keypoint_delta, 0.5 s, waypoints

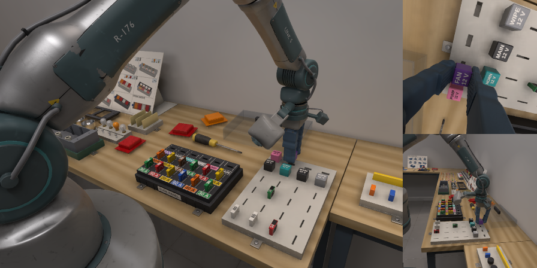R 213 469 655, -1 100 -2, -58 -2 -82, 25. Base. Camera 504, -5 49 87, 100 9 0

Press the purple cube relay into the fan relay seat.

R404459530484499478513499518 B500500500
